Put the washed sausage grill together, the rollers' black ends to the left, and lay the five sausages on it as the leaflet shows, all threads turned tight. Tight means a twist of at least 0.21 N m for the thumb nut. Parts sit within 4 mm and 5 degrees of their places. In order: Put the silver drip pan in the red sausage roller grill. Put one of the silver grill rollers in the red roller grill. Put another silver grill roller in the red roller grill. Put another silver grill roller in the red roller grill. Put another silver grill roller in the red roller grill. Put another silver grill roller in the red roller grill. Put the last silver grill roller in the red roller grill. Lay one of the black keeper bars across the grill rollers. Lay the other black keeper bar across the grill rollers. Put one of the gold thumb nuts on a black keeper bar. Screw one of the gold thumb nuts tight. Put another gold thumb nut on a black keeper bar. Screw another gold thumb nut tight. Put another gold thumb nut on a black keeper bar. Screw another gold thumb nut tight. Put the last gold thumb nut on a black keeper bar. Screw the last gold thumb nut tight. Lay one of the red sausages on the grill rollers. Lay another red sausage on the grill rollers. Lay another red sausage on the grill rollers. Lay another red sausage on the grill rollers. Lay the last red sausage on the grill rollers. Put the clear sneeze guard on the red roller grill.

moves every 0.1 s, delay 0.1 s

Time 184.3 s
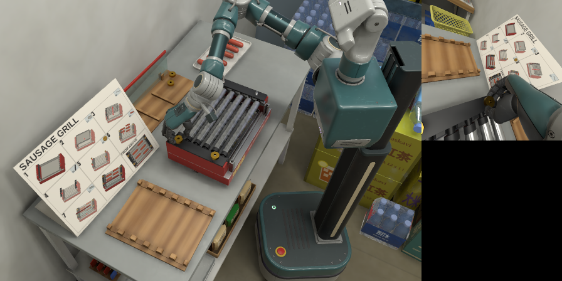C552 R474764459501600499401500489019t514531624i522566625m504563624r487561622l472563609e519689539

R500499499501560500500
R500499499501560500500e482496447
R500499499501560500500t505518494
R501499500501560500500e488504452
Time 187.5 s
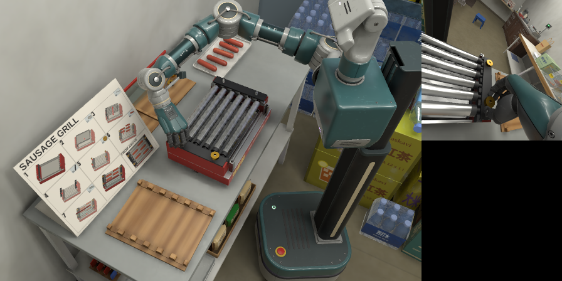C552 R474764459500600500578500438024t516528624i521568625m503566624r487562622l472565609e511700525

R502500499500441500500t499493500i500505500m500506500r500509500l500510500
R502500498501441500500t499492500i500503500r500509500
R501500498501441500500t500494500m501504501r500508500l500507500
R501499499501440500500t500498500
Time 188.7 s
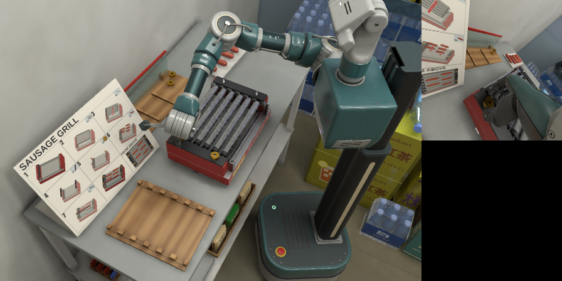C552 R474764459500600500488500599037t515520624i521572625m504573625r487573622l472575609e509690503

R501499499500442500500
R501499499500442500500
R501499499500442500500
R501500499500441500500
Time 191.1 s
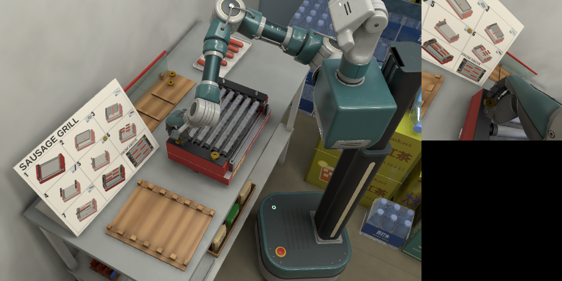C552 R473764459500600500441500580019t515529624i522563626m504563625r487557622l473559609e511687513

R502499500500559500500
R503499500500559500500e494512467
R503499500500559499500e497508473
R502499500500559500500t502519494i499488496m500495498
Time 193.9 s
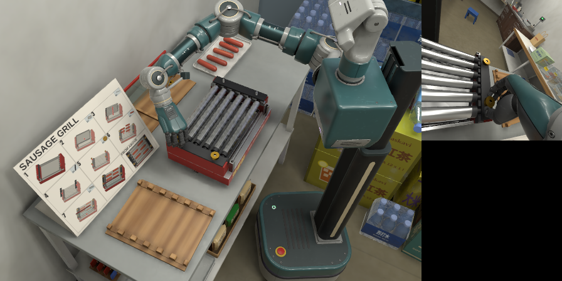C552 R474764459500600500572500430024t515527624i521567626m503566626r487559622l473561609e512701528

R502500499501441500500t499493500i500507499m500507500r500508499l500510500
R502500498501441500500t500494500i500506499r500513500l500510500
R502500498501440500500i500503499l500510500e494497449
R502500499501440500500r500507500l500506500
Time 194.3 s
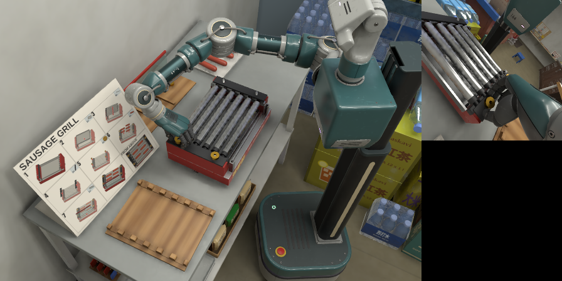C552 R474764459500600499600500495036t515522624i521573625m503572626r487569622l473571609e508703512

R501499499501440501500
R501499499501441501500
R501499499501441501500e504476485
R501499499501440501500
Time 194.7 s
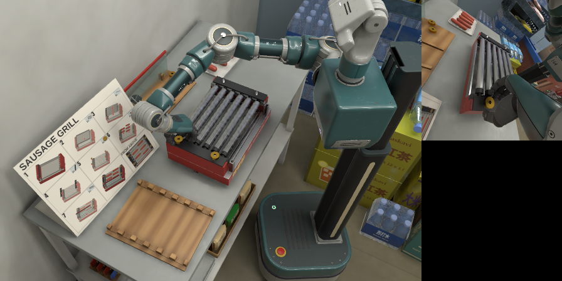C552 R474765459501600499564500577036t515521624i521573625m503573626r487573622l473575609e508696499

R501499499501440501500
R501500499501441500500
R501499500501441500500
R501499500500441500500
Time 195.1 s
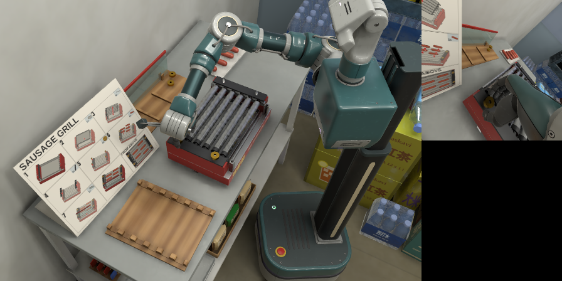C552 R474765459501600500497500600037t515521624i521573625m503573626r487573622l473575609e509689501

R501499500500441501500
R501500499500441501500
R501499499500441500500
R501499499500442500500
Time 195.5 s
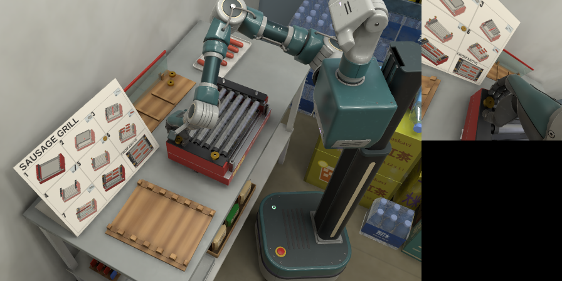C552 R474765459500600500424500565037t515521624i521573625m503573626r487573622l473575609e512682514

R501500499500442500500
R501500499500441500500
R500499500500444500500
R500499500499450500500e517504536
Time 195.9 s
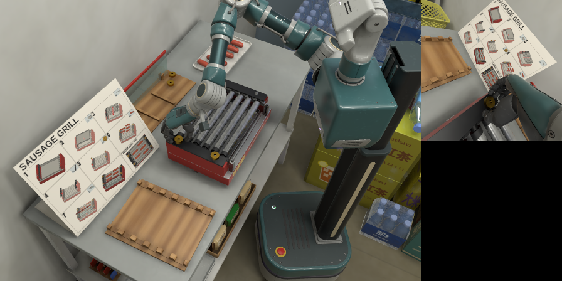C552 R474764459501600501401501489037t515521624i521573625m503573626r487573622l473575609e518682533

R501500500499455500500t500503500i500499500m501496499r500497500l500497500
R500500499499461500500t500509500i500493500m501491499r500492500l500491500
R499499499499469500500t500512500i500489500m500488499r500488500l500488500
R498499499499482500500i500489500m500496500r500495500l500495500
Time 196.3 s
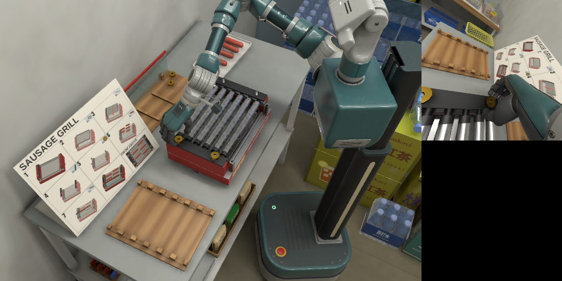C552 R474765459500600501425501434027t515526624i521569625m504567625r487568622l472569609e524683544

R500499499499495500500t500498500i500496500m500499500r500495500l500496500
R501500500500511500500t500506498i499499499r500497500l500498500
R501500500500524500500t501514496i499496498m500497499
R501501499500537500500t501512497i499496498m500498499e492514496
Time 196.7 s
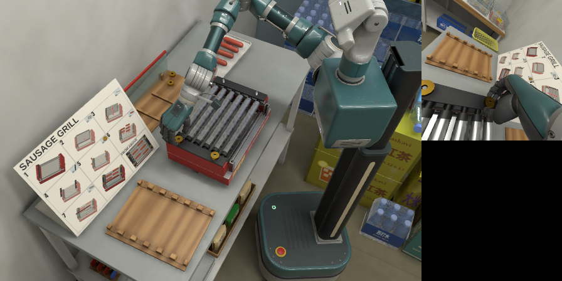C552 R474764459500600500425500434021t515528624i521565625m504564625r487561622l472563609e524683545

R501500499500547500500t502512497i500494498m500497499e485523488
R500500499500555500500t502513496i500493498m500496499
R500499499501559500500t502515496i499491498
R500499499501560500500t502517495i499490498
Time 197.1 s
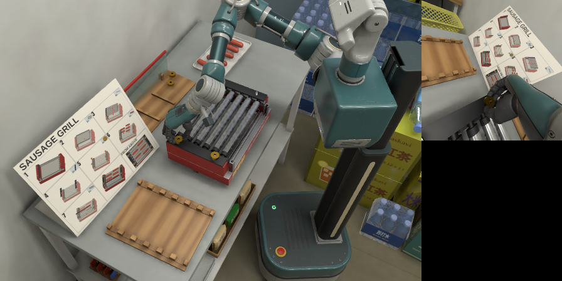C552 R474765459501600500400501494019t515530624i522566625m504563625r487560622l472563609e519688540

R500499499501561500500m500496498e481499448
R500499499501561500500t502519494i499489497m501495498r500498500l500498500e485497447
R501499500501561500500
R501499500501561500500
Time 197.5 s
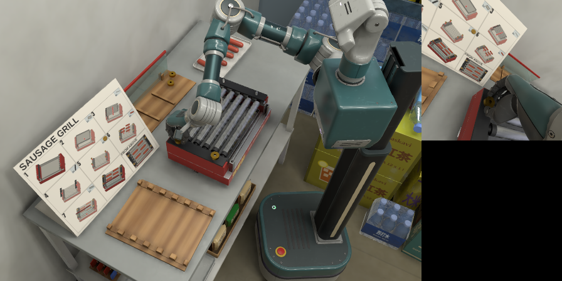C552 R474764459500600499428501570019t514530624i521565625m504563625r487559622l472562609e512688520

R501500500501561500500
R501500500500561499500e495509465
R501499500500561499500
R502499500500553500500
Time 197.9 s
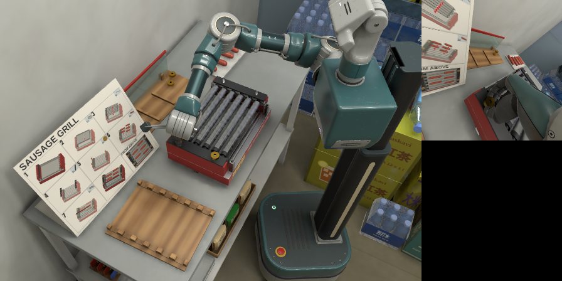C552 R474765459500600500504500600019t514530624i521565625m504563625r487558622l472561609e509692504

R502499501500541499500e498510488
R502499501500525499500
hold
hold
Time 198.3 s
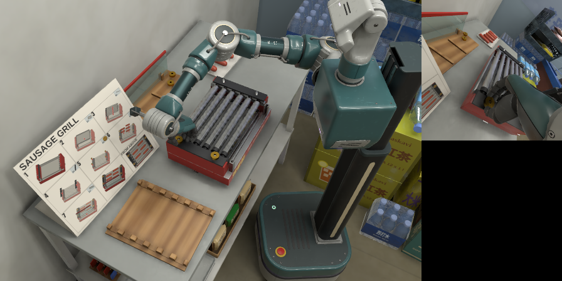C552 R473765459500600501551499586019t514529624i521564625m504563625r487558622l472561609e508695499

R502499500499489500500t504518495i500491498m500496499
R502499500499475500500t502508498i500496499m500498499
R502499500500458500500t499500500i500500499m500501500
R501499501500447499500t498499500i500501500r500501500l500501500e505479513
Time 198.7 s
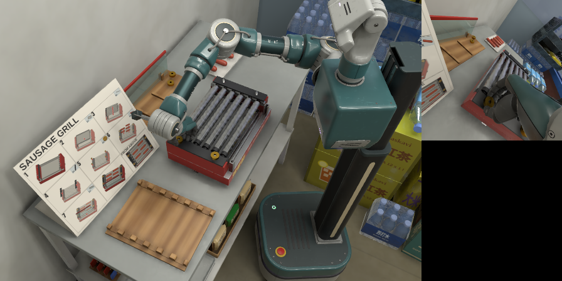C552 R474765459500600500532500595020t516529624i521565626m504562625r487558622l472561609e508694499

R500499500500441499500t498499500i500502500m500503500r500502500l500502500
R500499500500440500500t499498499i500502500m500503500r500503500l500503500
R501500499500439500500t499497499i500504500m500504500r500505500l500505500
R502500499500439500500t499493499i500506500m500507500r500509500l500513500
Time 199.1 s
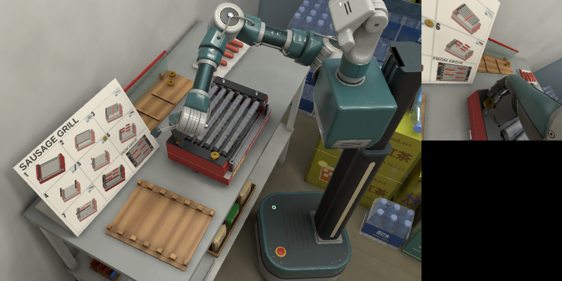C552 R473764459500600500444500583027t514525624i521568625m504566625r487562622l472564609e512684511

R502500499500440500500t500494500r500509500l500510500
R501499499500440500500t501497500m500505500r500509500l500508500e515494548
R501500499500440500500t501500501
R501499499500440500500
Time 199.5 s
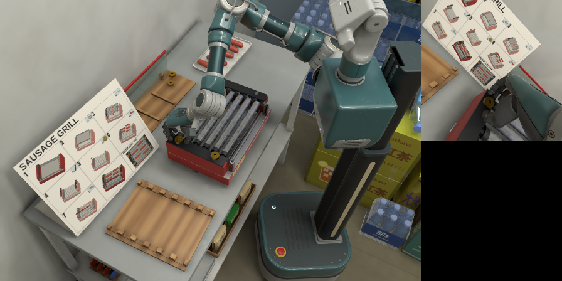C552 R474764459501600501403500524037t514520624i521573625m504572625r487571622l472575609e515681524

R501500500499443500500e519506544
R500500500499447500500t500502500r500499500l500499500
R500499499499454500500t500507500i500494500m500495501r500494500l500494500
R500499499499463500500t500512500i500488500m500489501r500488500l500488500e508509518
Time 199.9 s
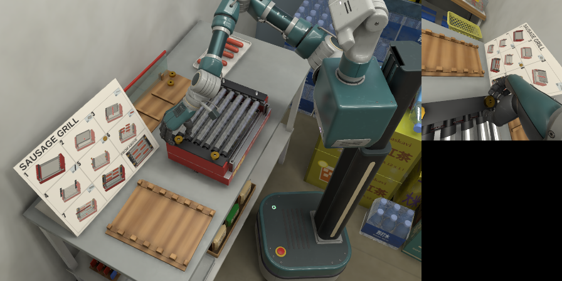C552 R474765459500600501414501449036t515521625i521573625m504573625r487573622l472575609e522682541

R500499499499476500500i500488500m500488500
R500500499499489500500t500505500i500494500m500494500r500495500l501494500
R501500499500503500500t500506498i500495498m500499499r500496500l501495500
R501500499500517500500t501518494i499490497m500498498r500497500
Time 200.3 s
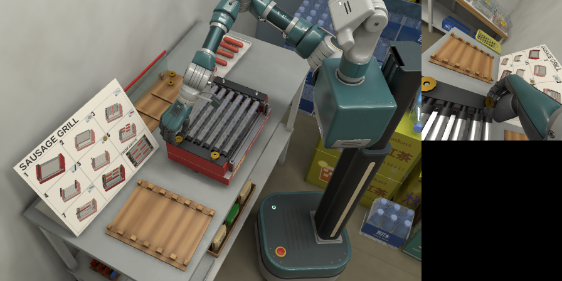C552 R474764459500600500430500428021t515528625i521565626m504563626r487562622l473563609e524684545

R502501499500531500500t502526490i499486495m500495497e494507495
R501500499500542500500t504526490i499485495m500494497e488521492
R500500499500550500500t505527489i499483494m500493497
R499499499500555500500i499482494
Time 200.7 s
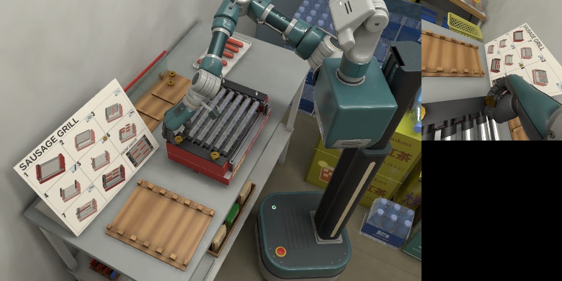C552 R474765459501600500407501464018t513531624i521566626m504563625r487559622l473560609e522687544

R500499499500557501500t505527489
R500499499501557501500t505527489m501494498
R500499499501557500500t505526490i499483494e482500448
R500499499501557499500t505525490i499484494m501495498e486499450
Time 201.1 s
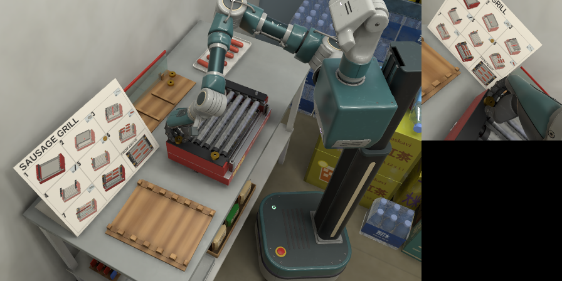C552 R474765459500600499413500549018t513531624i522565626m504563625r487559622l473560609e513689524

R500499500501557499500t505524491i499484495
R500499500501557500500t506523491i499485495m500495498
R500499500501557500500e493511464
R501499500500557500500e496505466
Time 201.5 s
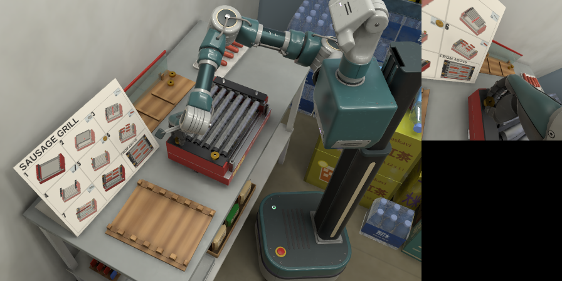C552 R474765458500600500463500593018t513531624i522565625m504563625r487559622l473560609e510691511

R501499500500552499500e498503472
R501498500500542499500e499501478
R501498500500528499500t509524491
R502498500500514500500
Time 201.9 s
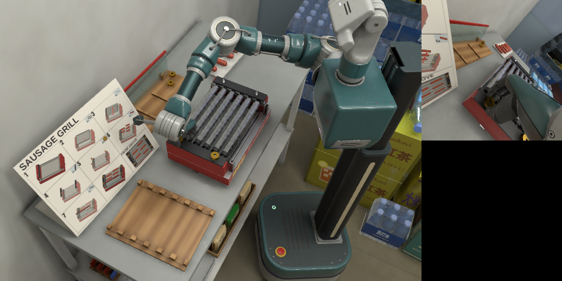C552 R473765458500600500527499596018t510531623i523564625m504564625r487559622l473560609e508692500

Rt512525491i497486495m500493498
hold
Rt513525491
R502498500500502500500
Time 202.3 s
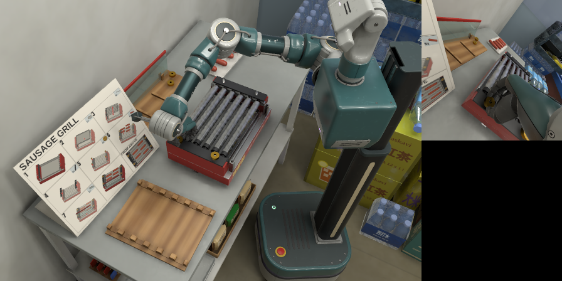C552 R473765459500600501534499594018t510531624i521564625m504564625r487559622l473560609e508693499

R502498500499509500500t514524491m500494498
R502499500499518499500
R501499500499524499500
R501499500500525500500
